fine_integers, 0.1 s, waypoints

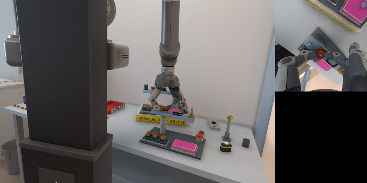R 296 -244 133, 3 0 -100, 49 -87 1, 19, tips 0 -24 158, 30 102 174, 0 18 160, -30 95 176. Base. Camera -499 -290 385, 95 22 -21, 23 -97 4
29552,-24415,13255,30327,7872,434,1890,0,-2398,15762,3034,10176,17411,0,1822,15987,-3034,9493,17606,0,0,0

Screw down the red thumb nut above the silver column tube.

29493,-24175,13503,30337,7903,435,460,0,-2299,15715,3034,10336,17356,0,1575,15893,-3034,9461,17620,0,-1,0
